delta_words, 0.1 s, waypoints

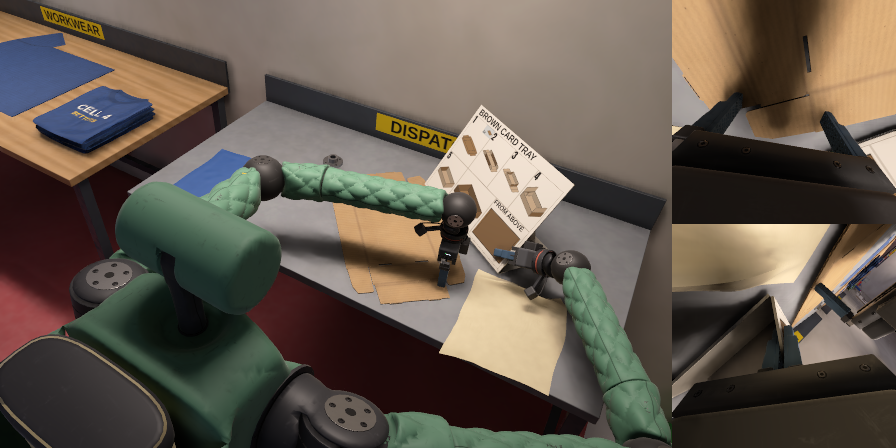R 462 1007 1052, -56 44 70, -80 -50 -32, 3. L 317 1035 1027, 3 100 6, 34 -7 94, 110. Base. Camera 1054, 1 65 76, 100 -2 0

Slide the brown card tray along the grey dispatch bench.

R left 7 up 1 near 1 tipaway 1 ccw 1 tipright 1 close 3 L down 20 away 2 tipaway 2 tipright 1 open 1 B500500500
